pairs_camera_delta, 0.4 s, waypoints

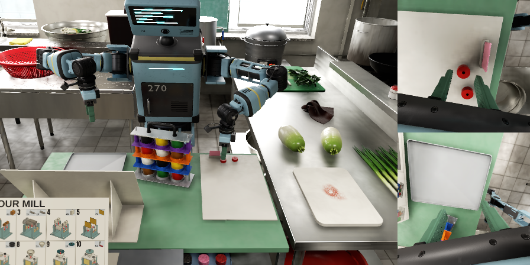R -453 -72 1424, -4 88 48, -42 -45 79, 66. L 117 100 1572, -4 87 49, 16 -47 87, 42. Base. Camera 1733, 3 -88 -47

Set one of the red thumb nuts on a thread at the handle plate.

R: position x=+0 y=+0 z=+0 | L: position x=-1 y=+25 z=+15 | base forward=+0 left=+0 turn_left=+0.0
